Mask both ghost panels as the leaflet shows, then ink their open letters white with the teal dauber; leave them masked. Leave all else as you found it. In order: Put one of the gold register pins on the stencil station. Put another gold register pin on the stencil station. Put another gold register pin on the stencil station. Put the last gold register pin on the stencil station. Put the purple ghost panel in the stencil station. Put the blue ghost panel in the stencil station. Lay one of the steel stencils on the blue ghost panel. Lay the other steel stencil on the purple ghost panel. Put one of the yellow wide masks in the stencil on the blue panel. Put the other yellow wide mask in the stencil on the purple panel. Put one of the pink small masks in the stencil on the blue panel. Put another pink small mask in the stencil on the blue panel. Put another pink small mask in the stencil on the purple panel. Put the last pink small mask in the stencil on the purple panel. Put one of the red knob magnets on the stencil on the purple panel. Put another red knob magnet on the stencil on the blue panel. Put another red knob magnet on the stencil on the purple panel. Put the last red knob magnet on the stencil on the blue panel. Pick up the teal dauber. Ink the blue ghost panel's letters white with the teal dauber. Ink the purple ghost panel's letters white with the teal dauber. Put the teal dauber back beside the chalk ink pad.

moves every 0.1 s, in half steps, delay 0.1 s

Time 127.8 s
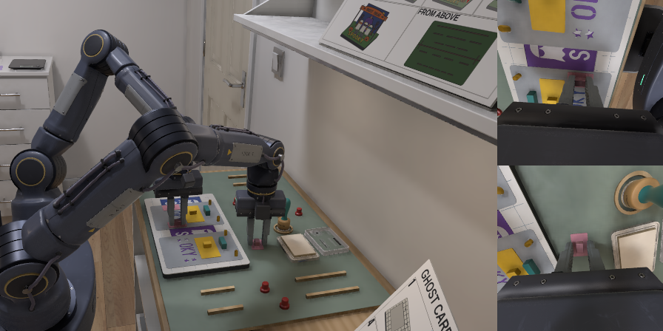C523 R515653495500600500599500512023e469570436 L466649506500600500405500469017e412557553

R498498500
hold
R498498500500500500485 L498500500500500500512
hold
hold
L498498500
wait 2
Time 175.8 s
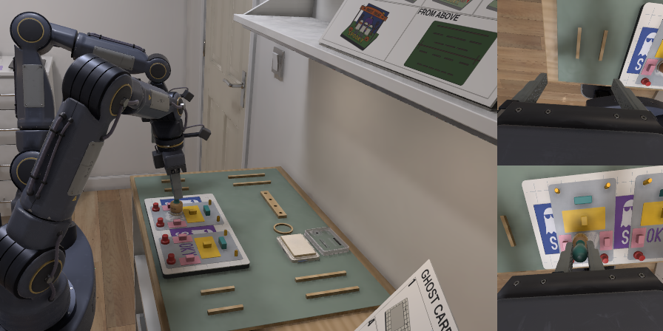C523 R464637521513599504531500405022e440552447 L443626570500600500531500405110e369548553

hold
R498496498
R500488496
R504472496
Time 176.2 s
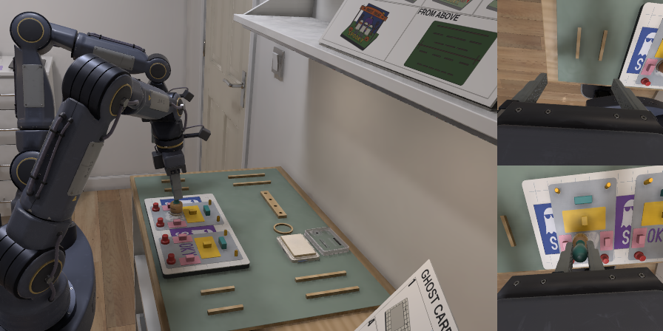C523 R464637521513599504531500405022e440552447 L443626570500600500531500405110e369548553

R516460492
R550462480
R584472469
R604486463
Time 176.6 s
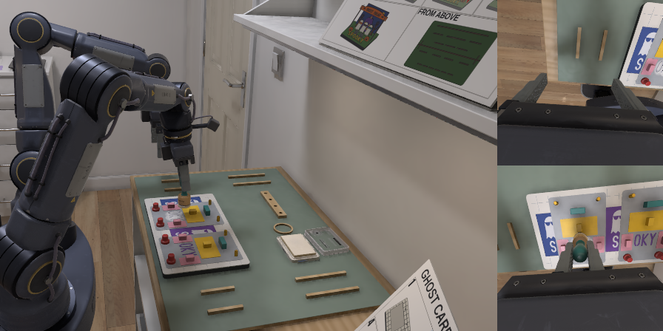C523 R472630518513599504531500405022e440551444 L443626570500600500531500405110e369548553

R610494461e542518488
R610498461
R610500461
R608500461
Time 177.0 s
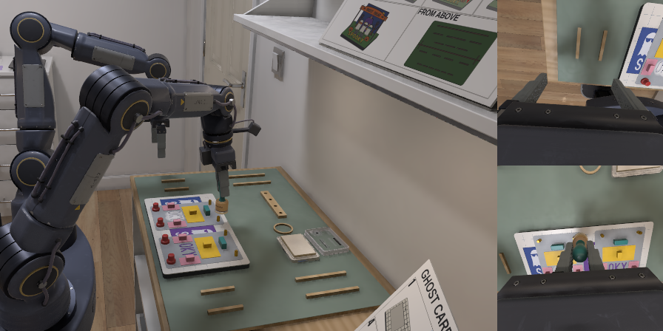C523 R496629510513599504531500405022e448555441 L443626570500600500531500405110e369548553

R608498461
R610498463
R606500463
R596508465
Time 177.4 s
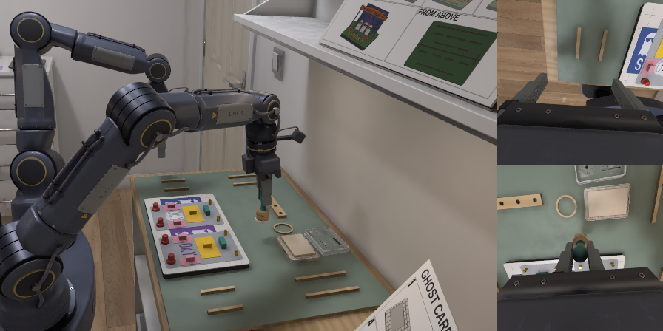C523 R523629501513599504531500405022e461564443 L443626570500600500531500405110e368548553

R586514469
R554522480
R526524490
R508514496
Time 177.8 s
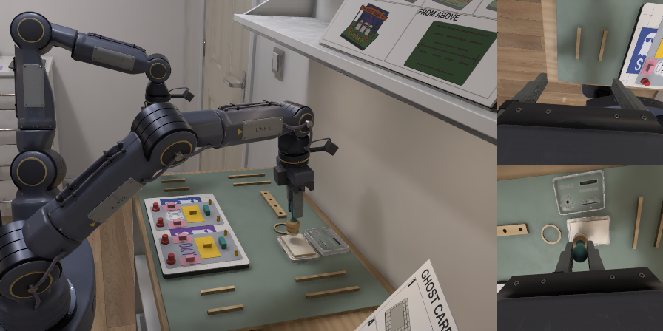C523 R537633497513599504531500405022e467570445 L443626570500600500531500405110e368548553

R500504498
R498500498
hold
hold
R498506498
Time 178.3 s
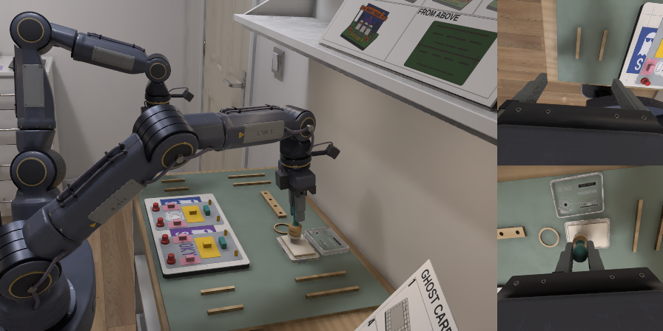C523 R537634496513599504531500405022e468571445 L443626570500600500531500405110e368548553

R496514498
R498516498
R498512498
R498506498
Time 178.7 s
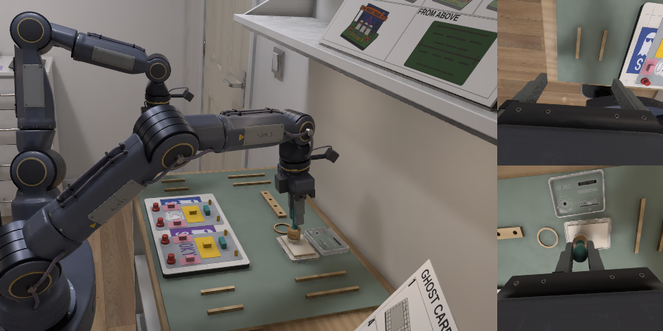C523 R537637496513599504531500405022e468571445 L443626570500600500531500405110e368548553

hold
hold
R498502500
hold
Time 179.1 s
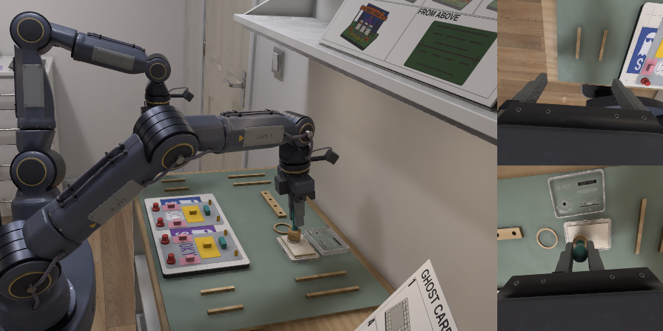C523 R537637496513599504531500405022e468571445 L443626570500600500531500405110e368548553

hold
hold
R498500498
R494482498
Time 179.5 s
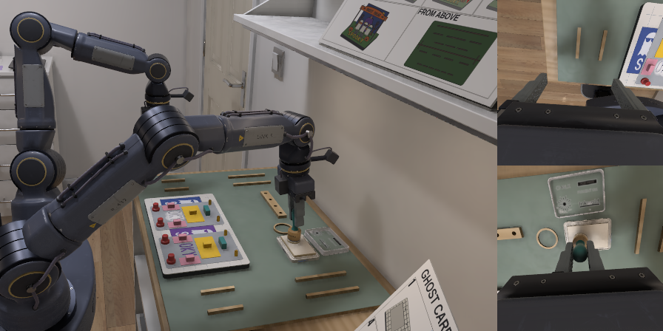C523 R537637496513599504531500405022e468571445 L443626570500600500531500405110e368548553

R484464496
R448462490
R410474479
R392484475
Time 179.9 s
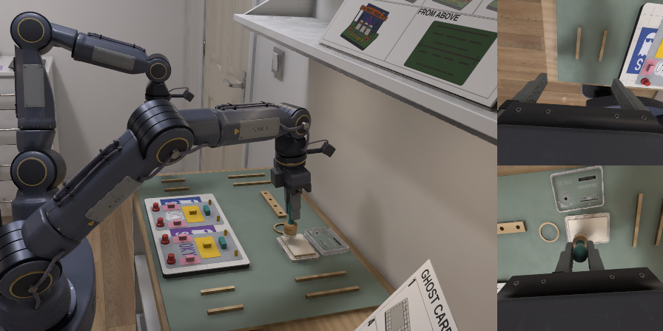C523 R532632495513599504531500405022e464567442 L443626570500600500531500405110e368548553

R386492473
R382496473
R384496475
R382496475
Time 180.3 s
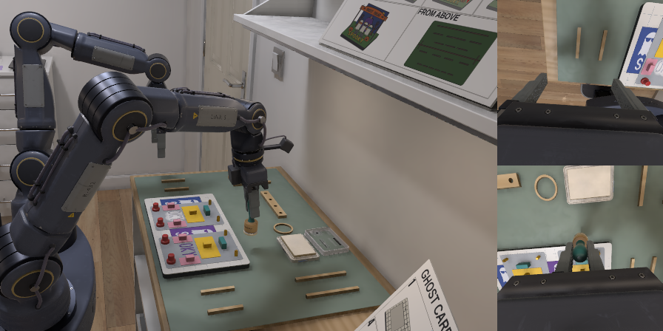C523 R504630489514599504531500405022e445552427 L443626570500600500531500405110e369548553

R386496475
R394500475
R408506479
R442518488
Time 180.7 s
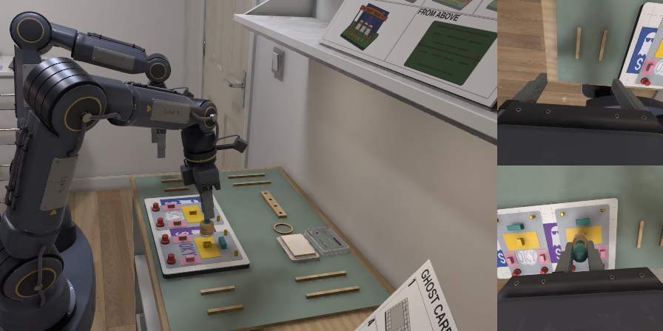C523 R481630484514599505531500405022e432548417 L443626570500600500531500405110e369548553

R476526496
R494520498 L500500500
hold
hold
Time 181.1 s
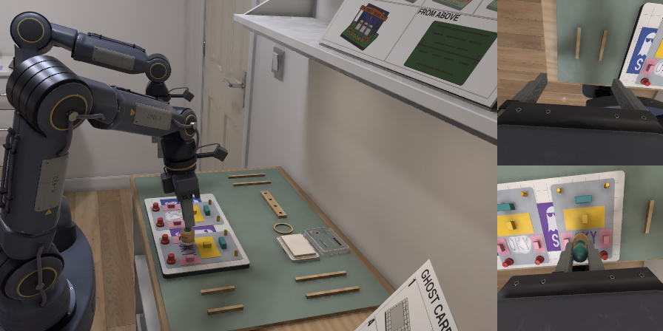C523 R476634483513599504531500405022e431548417 L443626570500600500531500405110e369548553

hold
R500506500
R500512502
R500512500
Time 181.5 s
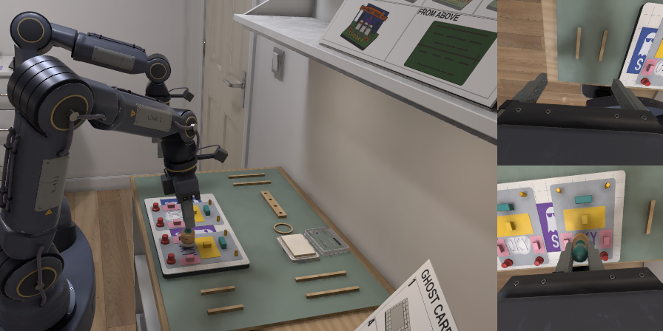C523 R476635483513599504531500405022e432548417 L443626570500600500531500405110e369548553

R498510498
R498506498
hold
R500496500
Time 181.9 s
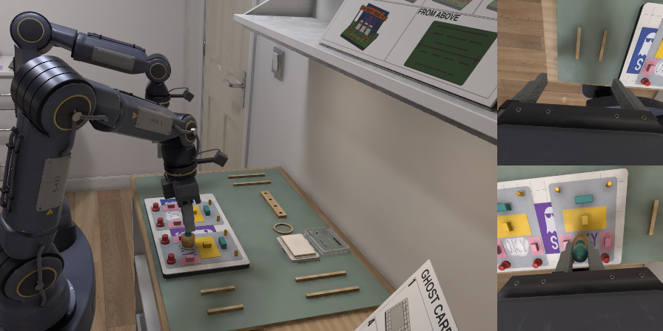C523 R476637483513599504531500405022e433548418 L443626570500600500531500405110e369548553

R500490498
R504492484
R508496474
R506502480
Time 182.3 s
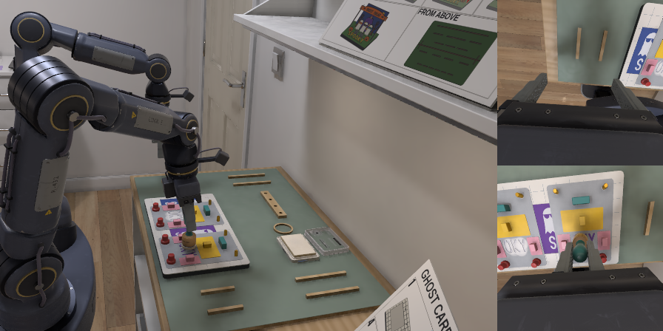C523 R477636480513599504531500405022e431548416 L443626570500600500531500405110e369548553

R502506492
R500506498
hold
R498496498
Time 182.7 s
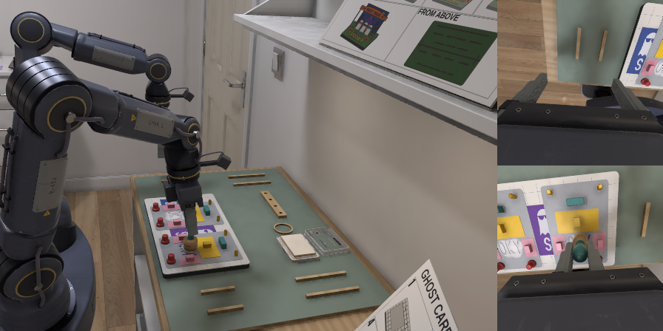C523 R478637480513599504531500405022e432548416 L443626570500600500531500405110e369548553

R498490496
R502492490
R504496482
R502504486
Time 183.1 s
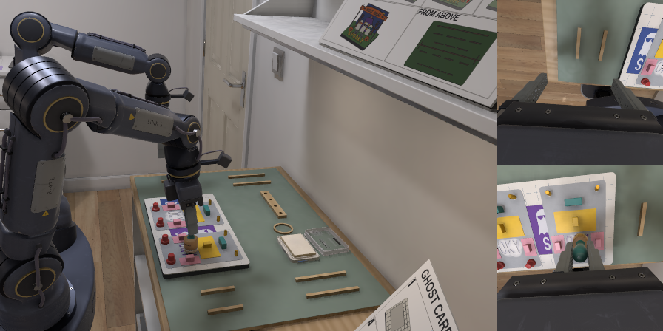C523 R478636478513599504531500405022e431548415 L443626570500600500531500405110e369548553

R500506494
R498506498
hold
R498496500
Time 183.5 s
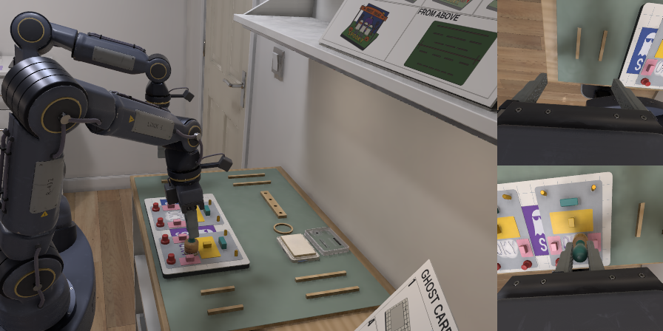C523 R478637477513599504531500405022e431548415 L443626570500600500531500405110e369548553

R496490500
R488492498
R480496496
R486504498
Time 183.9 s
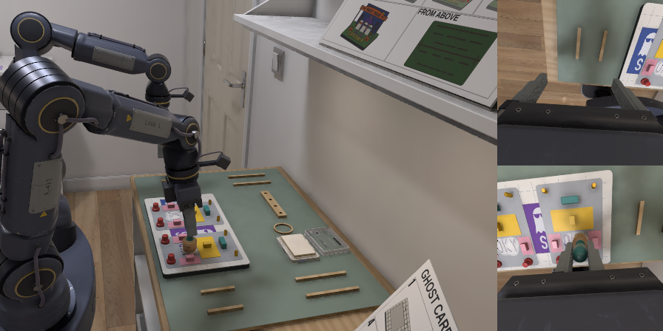C523 R477636477513599504531500405022e430548414 L443626570500600500531500405110e369548553

R494508498
R498506498
hold
R498496500
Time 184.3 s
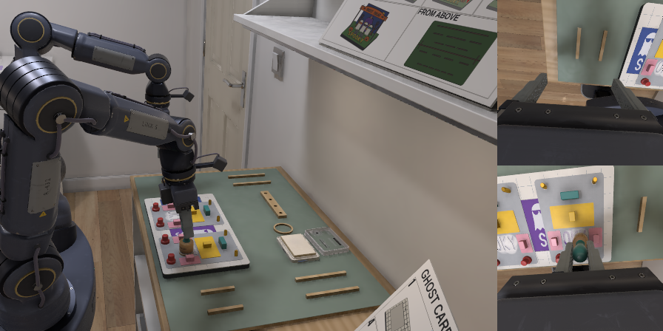C523 R476637477513599504531500405022e429548414 L443626570500600500531500405110e369548553

R498490502
R488492518
R480496532
R484502526
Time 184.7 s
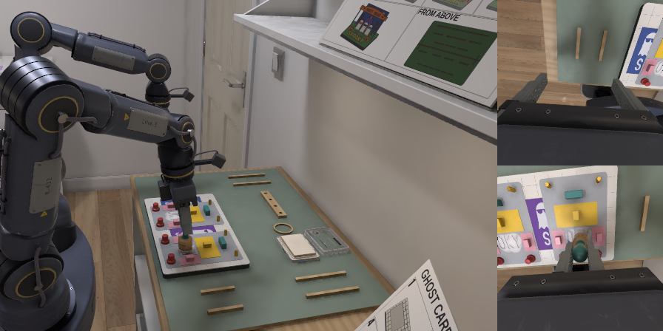C523 R474636479513599504531500405022e429548414 L443626570500600500531500405110e369548553

R494506508
R498506498
hold
R498496498
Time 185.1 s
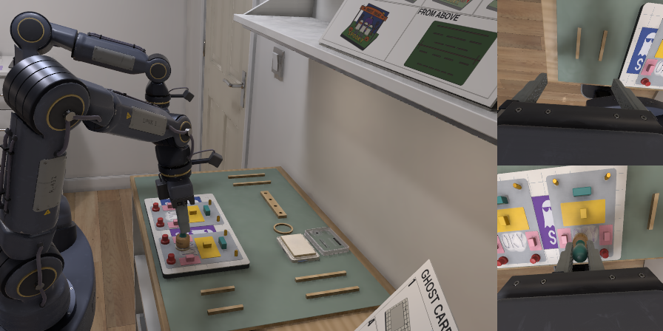C523 R473637482513599504531500405022e431548416 L443626570500600500531500405110e369548553

R500488500
R506474502
R520466504
R554472510
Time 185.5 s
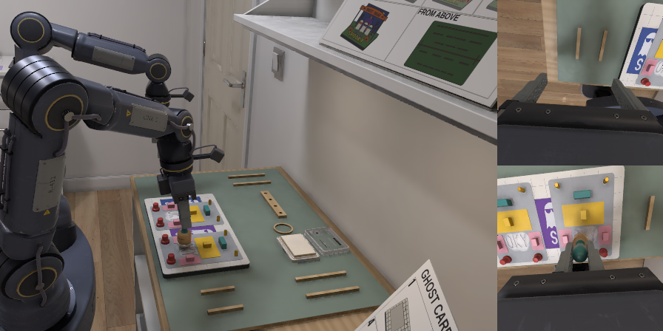C523 R475633482513599504531500405022e430548416 L443626570500600500531500405110e369548553

R590482519
R608492523e566520543
R612498525
R614500525
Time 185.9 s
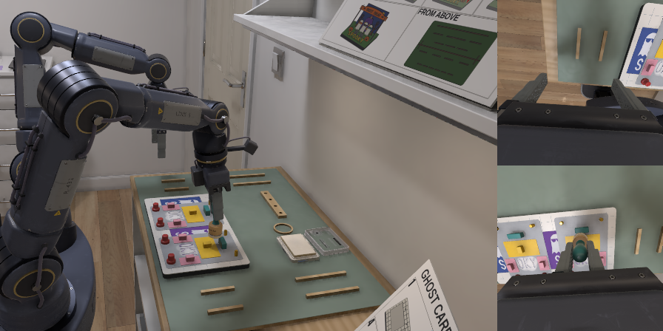C523 R494630487513599504531500405022e439550422 L443626570500600500531500405110e369548553

R612498525
R614498525
R612500523
R604502523
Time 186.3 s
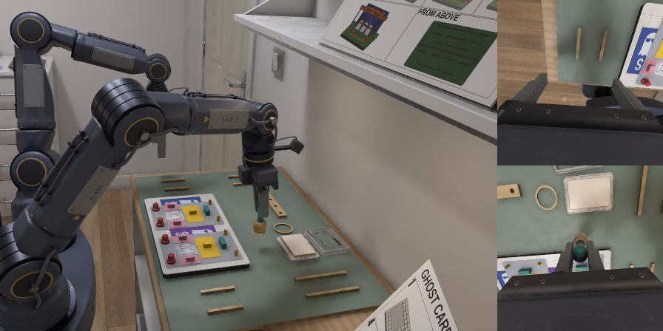C523 R519630492513599504531500405022e455558434 L443626570500600500531500405110e369548553

R588504519
R560512513
R532518506
R512510502
